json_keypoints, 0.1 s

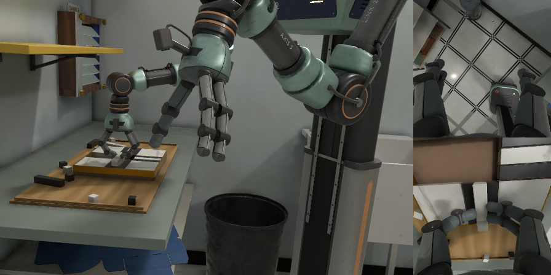R 388 -450 62, 0 0 -100, -82 57 0, 14, tips 0 -17 129, 12 14 130, -12 14 130. L 546 243 289, 36 16 -92, 3 -99 -16, 126, tips 0 75 145, 12 -74 147, -12 -74 147. Base. Camera 783 674 410, -53 -82 -22, -85 53 6
{"right": {"points": [388.4, -450.2, 182.3, 402.2, -460.1, 62.2, 374.1, -440.7, 62.3], "thumb": [0.0, -16.9, 129.3], "index": [11.5, 14.4, 130.4], "middle": [-11.5, 14.5, 130.2]}, "left": {"points": [502.7, 224.2, 399.8, 547.6, 171.1, 277.8, 543.4, 315.3, 300.9], "thumb": [0.0, 75.1, 145.4], "index": [11.5, -74.1, 146.5], "middle": [-11.5, -74.1, 146.5]}, "base": [0.0, 0.0, 0.000]}

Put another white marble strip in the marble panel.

{"right": {"points": [388.5, -450.4, 176.0, 396.4, -456.4, 56.0, 380.0, -445.1, 56.0], "thumb": [0.0, -7.5, 123.2], "index": [11.5, 6.0, 126.2], "middle": [-11.5, 6.6, 126.2]}, "left": {"points": [502.6, 224.4, 399.9, 547.5, 171.3, 277.8, 543.3, 315.5, 301.0]}, "base": [-0.1, 0.1, 0.000]}
